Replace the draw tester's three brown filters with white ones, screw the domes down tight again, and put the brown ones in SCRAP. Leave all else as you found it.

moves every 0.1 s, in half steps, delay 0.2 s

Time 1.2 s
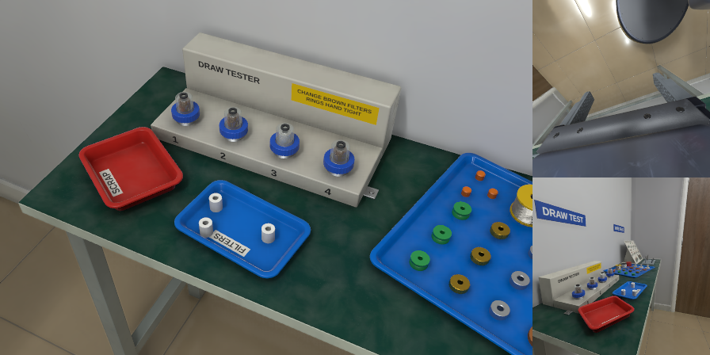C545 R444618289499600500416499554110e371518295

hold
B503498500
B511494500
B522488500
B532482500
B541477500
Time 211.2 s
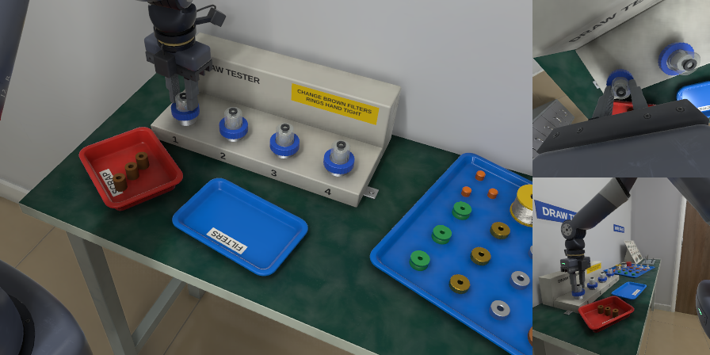C545 R462663459499600500583500444030e438551397

hold
hold
R501498498500500500531
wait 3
R499498497
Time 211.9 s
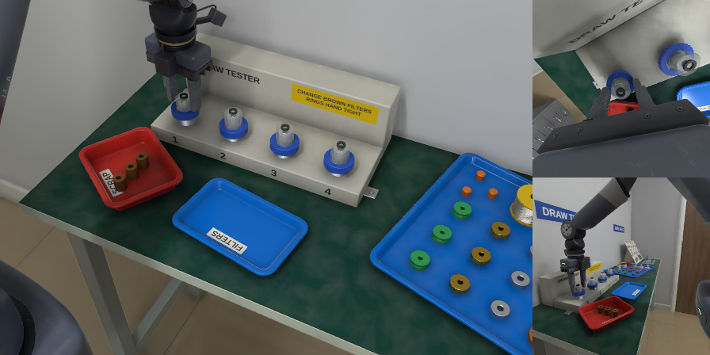C545 R462663459499600500583500444047e438551397

hold
R499502497
R501514498
R501524498
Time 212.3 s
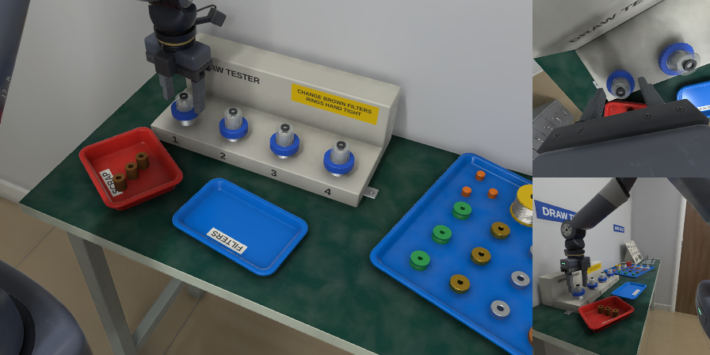C545 R462663459499600500583500444061e438551397

R503522499
R502512496
R502504496
R499500497
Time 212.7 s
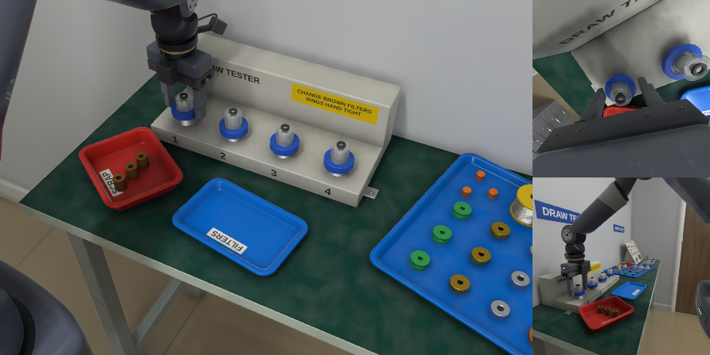C545 R462667459499600500583500444061e438554398

R499498497501500498500
R499498497
hold
R501498498500500500484
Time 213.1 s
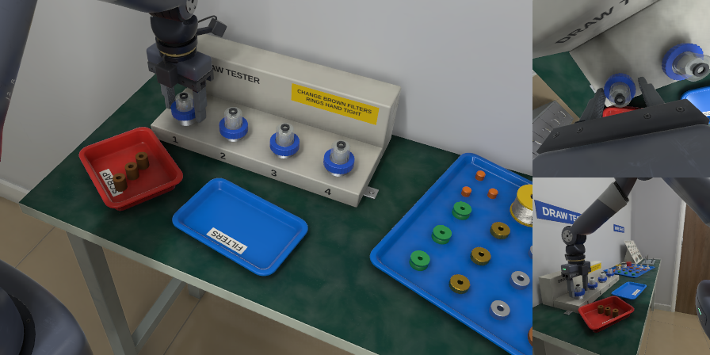C545 R462668459500600500583500444061e438554399

hold
hold
hold
hold
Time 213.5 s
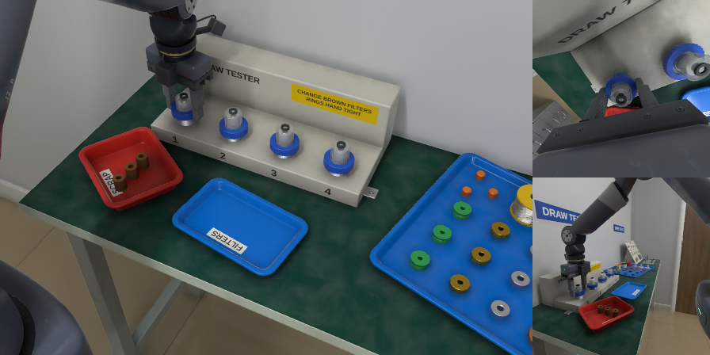C545 R462668459500600500583500444050e438554399

R502498496500500500494
R502498496500518500500
R501498498500564500500
R501498498502604501500
R501498498502618501500
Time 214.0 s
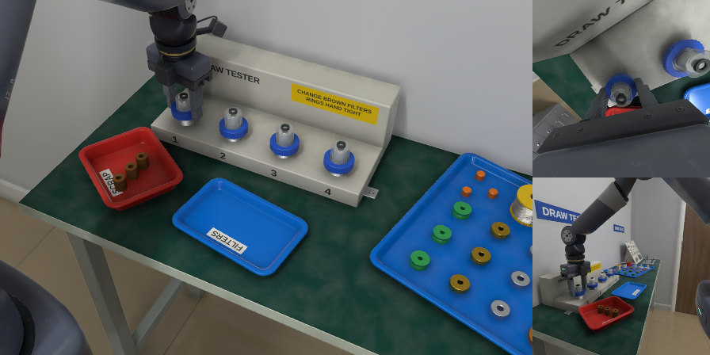C545 R462668459500600500576500435050e438554399

R501498498501620503500
R501498498502620501500
R501498498502620501500
R501500498502620501500
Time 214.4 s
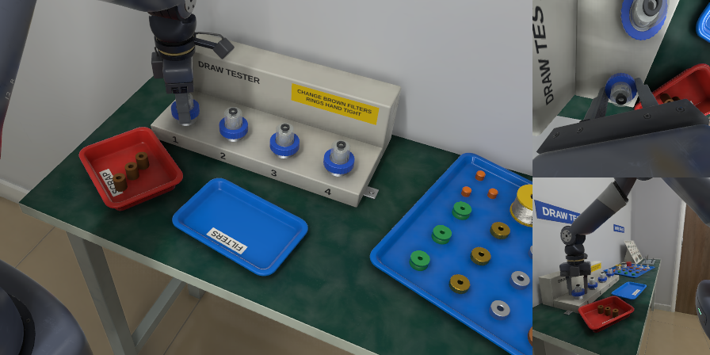C545 R461668459500600500499500400050e438554399

R501500498502620501500
R502500496502618501500
R502498496502620501500
R502498496502620501500
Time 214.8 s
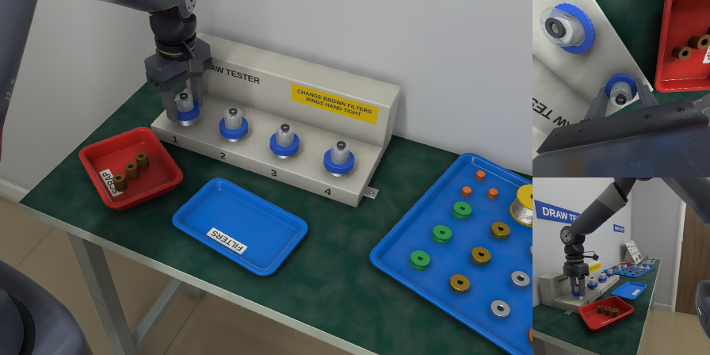C545 R461668459500600499428499430050e438554399

R502498496502620501500
R502500496502620501500
R502500496502620501500
R502500496502620501500
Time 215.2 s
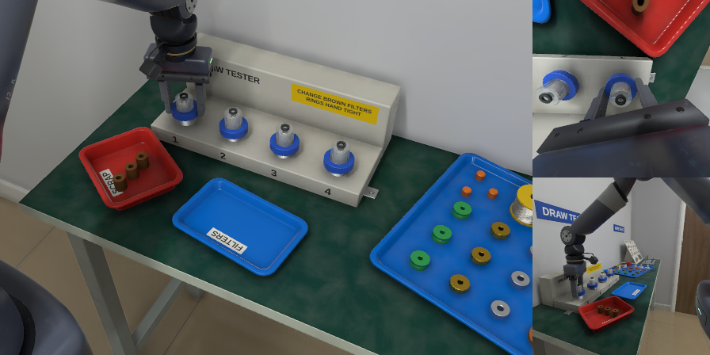C545 R462668459500600499403500524050e438554399

R502498496502620501500
R502498496502620501500
R502498496502620501500
R502498496502620501500
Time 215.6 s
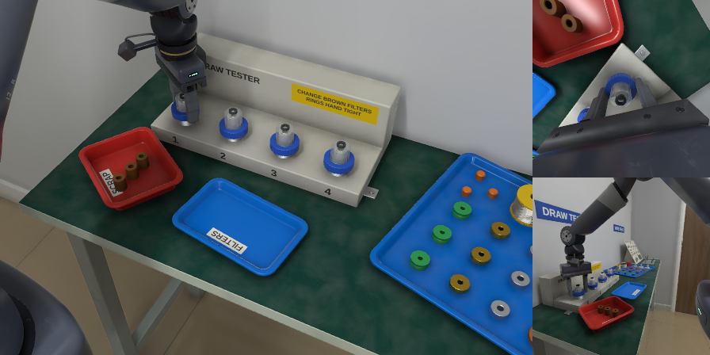C545 R462668459500600499449501586050e438554399

R500500496502620501500
R500500496502620501500
R499498497502620501500
R499500497502620501500
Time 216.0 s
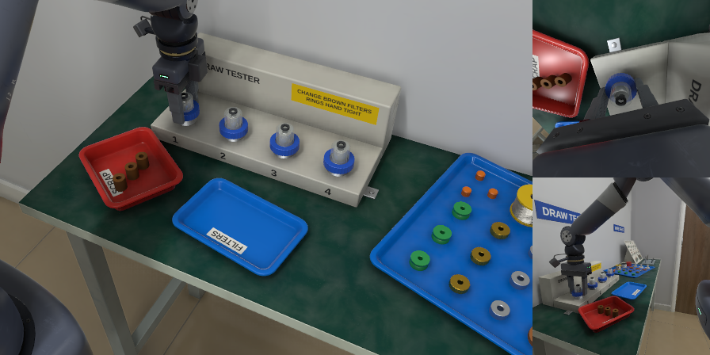C545 R462668459500600499545501589050e438554399

R501500498503620499500
R501500498502618501500
R501498498502600501500
R501498498501556498500
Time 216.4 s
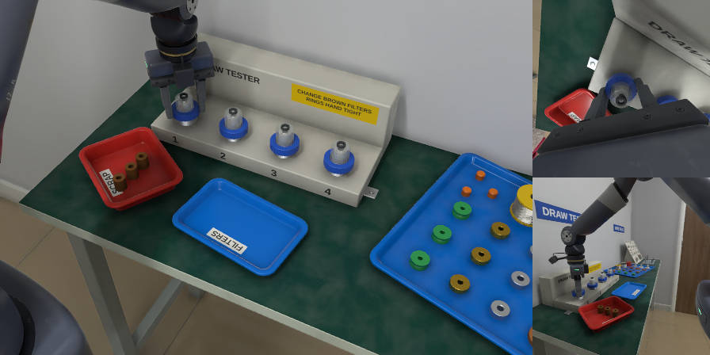C545 R462668459499600499598501520050e439554399

hold
hold
R501498498502500501510
R501498498502500501509
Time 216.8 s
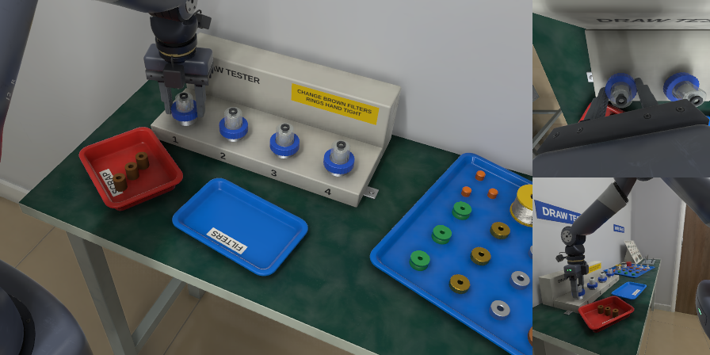C545 R462668459500600499599500484050e438554399

hold
hold
R499498497501496498500
R499498497501458498500
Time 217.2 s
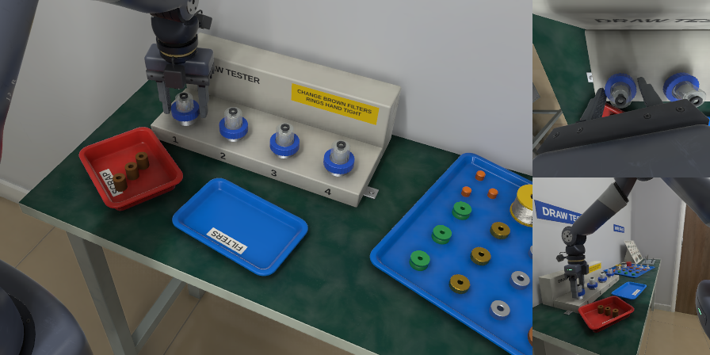C545 R462668459499600500599501484059e439554399

R501498498498412499500
R501498498498388499500
R501500498500382500500
R499498497500380500500
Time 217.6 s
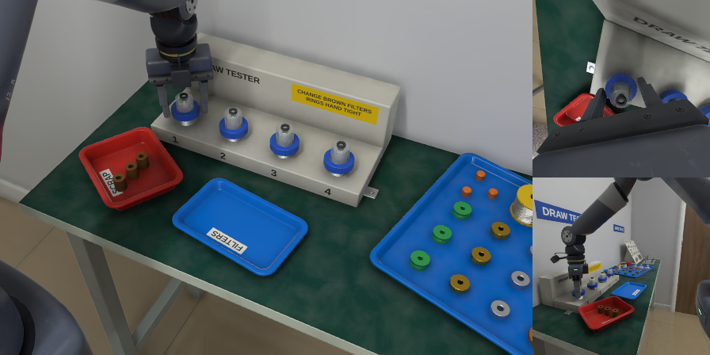C545 R462668459500600500599500517059e438554399

R501498498501380498500
R501498498501378498500
R499498497500380500500
R499498497500382500500
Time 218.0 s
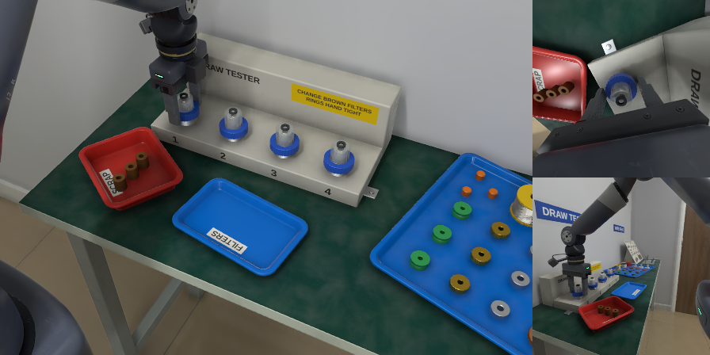C545 R462668459500600500539500592059e438554399

R501498498500382500500
R501498498500380500500
R501498498501380498500
R501498498501380498500
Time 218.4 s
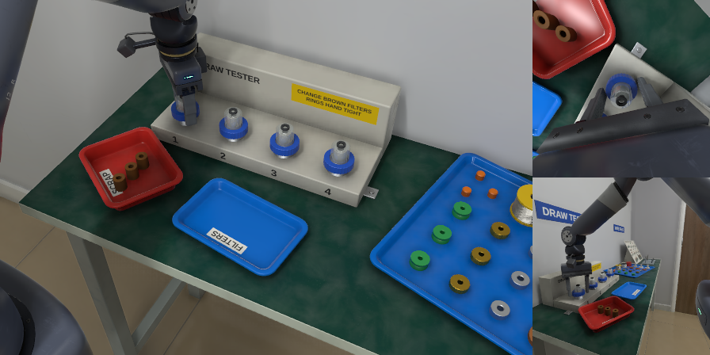C545 R462668459500600500452500588059e438554399

R499498497499380497500
R499498497498380499500
R499498497500380500500
R501498498500382500500
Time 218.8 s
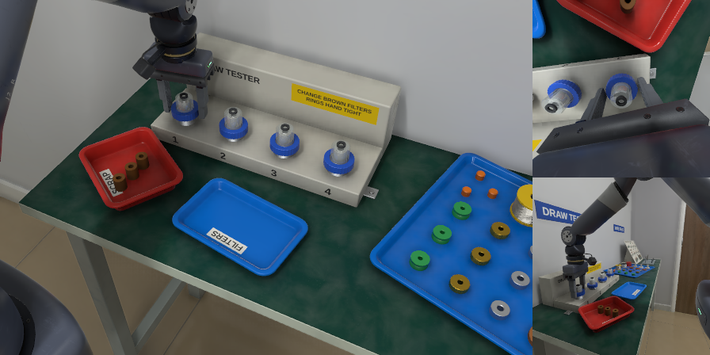C545 R462668459500600500404500528059e438554399

R501498498501380498500
R501500498501380498500
R499498497501380498500
R499498497500380500500
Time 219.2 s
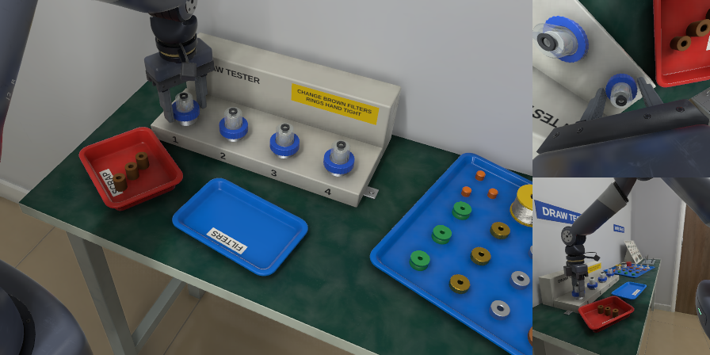C545 R462668459500600500426500433059e438554399

R501498498498380499500
R501498498499382497500
R499498497501382498500
R499498497500380500500
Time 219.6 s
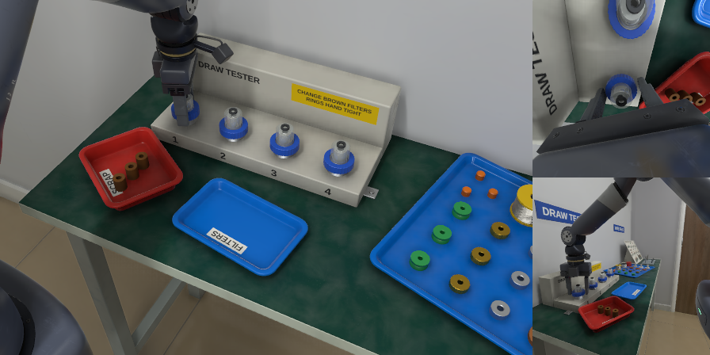C545 R462668459500600500506500400059e439554399

R501498498500384500500
R501498498500422500500
R502498496500466500500
hold
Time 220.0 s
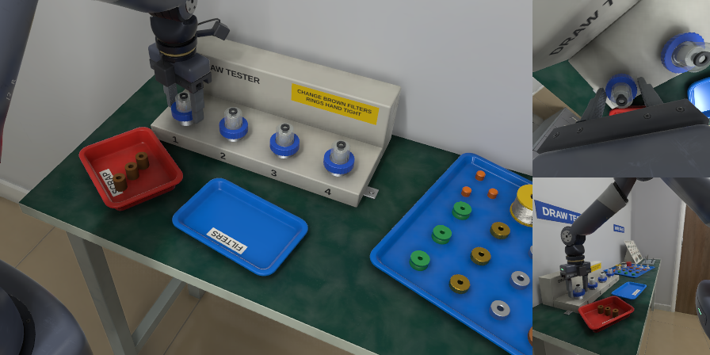C545 R462668459500600500579500439059e438554399

hold
R499498497502502501487
hold
hold
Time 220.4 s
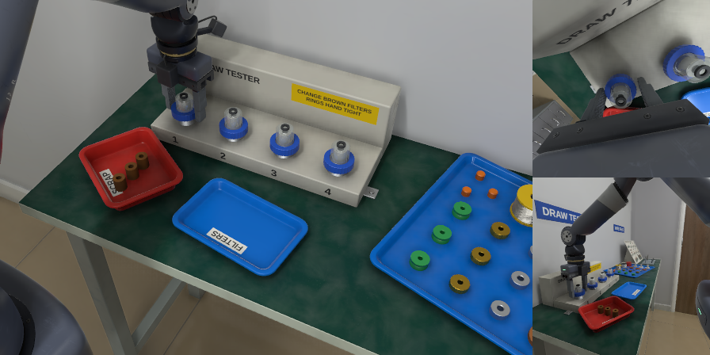C545 R462668459500600500583500445059e439554399

hold
R501498498501504498500
R501498498500540500494
R501498498500586500500
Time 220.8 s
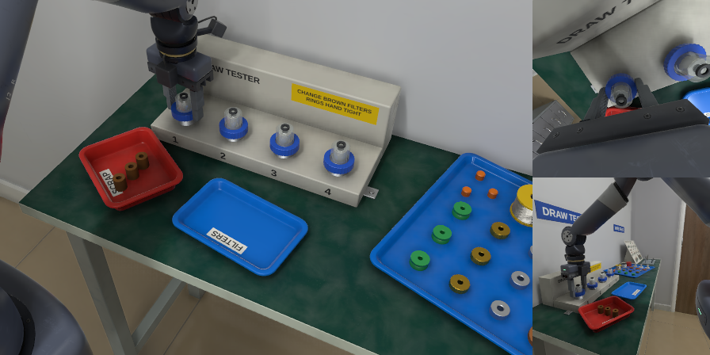C545 R462668459499600500583501444050e439554399

R501498498500614500500
R501498498500620500500
R501498498500620500500
R502498496501620503500
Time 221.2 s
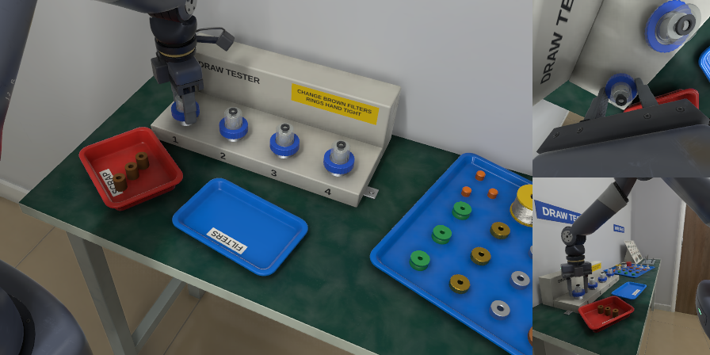C545 R462668459500600500532500405050e438554399

R502498496501620503500
R502498496502620501500
R502498496500620500500
R502498496501620503500
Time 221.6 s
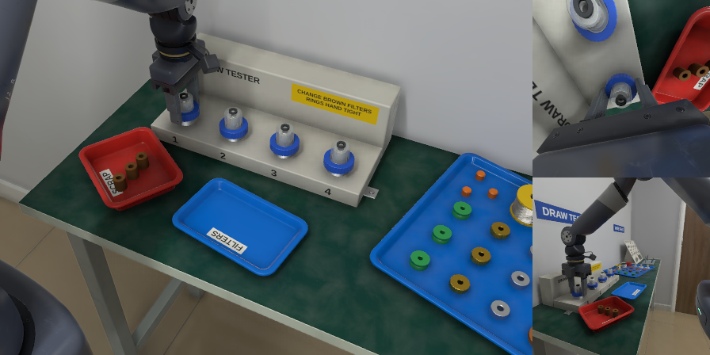C545 R462668459500600500455500411050e438554399

R502498496502620501500
R502498496502618501500
R500498496501620503500
R500498496501620503500
